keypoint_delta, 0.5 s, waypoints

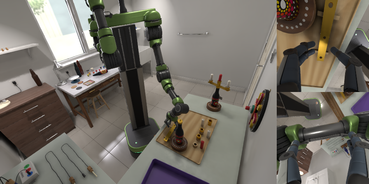R -242 114 902, 0 100 0, 28 0 -96, 126, tips 0 -75 146, 12 74 147, -12 74 147. L 166 839 741, 0 100 0, -84 0 54, 40, tips 0 29 145, 12 -28 147, -12 -28 147. Base. Camera 1662, -7 53 85, 99 13 0

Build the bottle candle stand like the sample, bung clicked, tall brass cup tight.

R500500500500500500500500500 L498534501496499501503499497t500500500i500501500m500501500 B500500500
